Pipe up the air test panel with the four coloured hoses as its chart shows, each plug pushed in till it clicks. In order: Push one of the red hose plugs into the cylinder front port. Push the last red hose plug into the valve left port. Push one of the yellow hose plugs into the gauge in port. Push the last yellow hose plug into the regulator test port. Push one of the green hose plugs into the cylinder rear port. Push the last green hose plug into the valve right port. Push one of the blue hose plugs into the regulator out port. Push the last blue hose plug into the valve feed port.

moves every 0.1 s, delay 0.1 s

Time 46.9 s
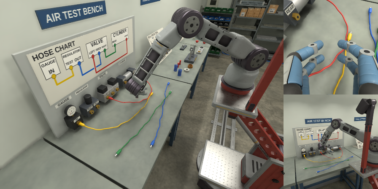C537 R498655461511565575599498487029t518477647i518523646m482523646r482477647e548538423

R536510531504517500500
R533509528504515499500
R525507521503511499500
R517504514502508500500
R508502508
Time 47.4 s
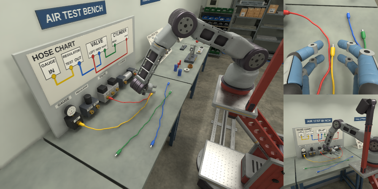C537 R515659475530560574593500462029t518477647i518523646m482523646r482477647e545541432

hold
R500500500
hold
R500501501t500502500i500499500m500499500r500502500
R502507505500502500500t500504500i500496500m500496500r500505500
R503514509500503500500t500508498i500490497m500490497r500511497
R504519512500503500500t500501500i500499500m500499500r500501500
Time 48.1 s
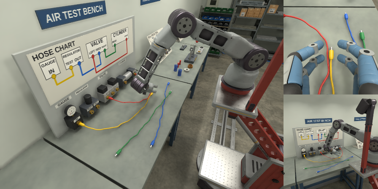C537 R517660477533559574591500459026t518479647i518522646m482522646r482478647e545542435

R504521512500502500500t501500500i500500501m500499501r500500501
R504521508t500498501
R503517502500501500500
R506510497
R508504496500501500500
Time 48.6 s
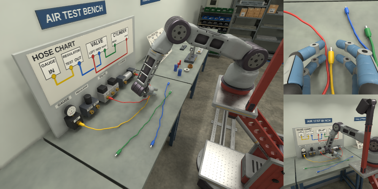C537 R519670482536559572590500456022t518481647i518519647m482519647r482481647e542550438

R508501496500502500500
R505501497500504500500r500501499
R504502498500505500500r500501499
R504502499500505500500
R504502498500504500500
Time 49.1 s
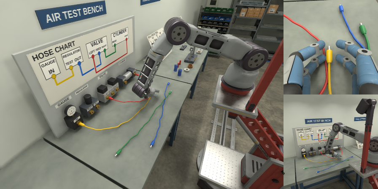C537 R522672480539559571587500451022t518481647i518519647m482518647r482481647e541551437

R504503498500504500500r500502499
Rr500503499
Rr500505499
Rr500506499
Rr500507499
R501502500
R497502502499499499500r500508499
